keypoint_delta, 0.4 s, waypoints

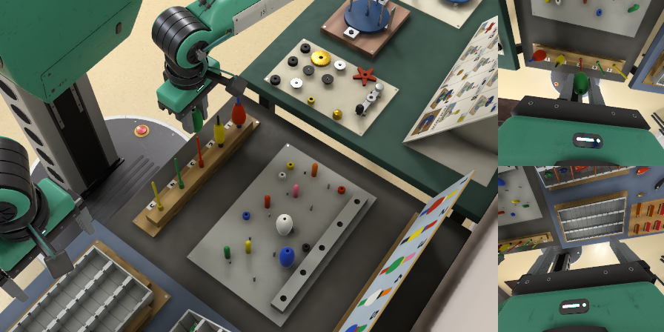R -274 734 311, 0 100 0, -61 0 -79, 110. L -110 856 629, 0 100 0, -61 0 -79, 27. Base. Camera 1797, -1 85 53, 100 2 0

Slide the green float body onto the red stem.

R500500500500500500500500500 L499528500517500522483500478 B500500500
